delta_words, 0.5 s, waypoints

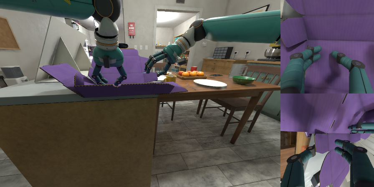R 53 76 440, -72 69 7, -62 -59 -52, 40, tips 0 -29 146, 12 28 146, -12 28 147. L -116 103 361, -17 86 47, 98 12 13, 26, tips 0 20 143, 12 -23 147, -12 -25 145. Base. Camera 253, 0 38 92, 100 0 0

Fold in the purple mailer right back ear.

R left 42 up 29 near 34 tipaway 8 cw 7 close 1t500500500i500500500m500500500 L left 2 down 16 near 1 tipnear 1 open 3t500503502i500500500m500501501 B500500500
